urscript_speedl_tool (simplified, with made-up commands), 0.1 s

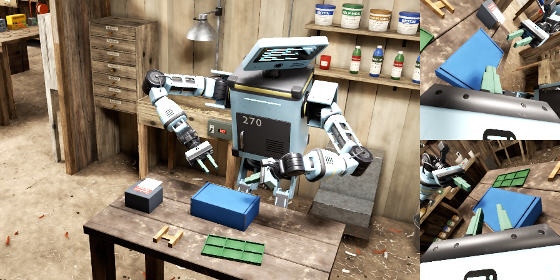R 38 865 1665, 53 34 -78, -84 36 -41, 30. L 184 856 1558, -74 56 37, 12 -43 89, 0. Base. Camera 1032, 2 40 91, 100 -4 0

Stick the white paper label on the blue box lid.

right: speedl(in_tool([-0.035, 0.098, -0.207, 0.01, 0.45, 0.65]), a=5)
right: rq_move(185)
left: speedl(in_tool([-0.007, -0.119, -0.020, 0.34, -0.15, 1.26]), a=5)
left: rq_move(255)
set_base([0.000, 0.000, 0.00])
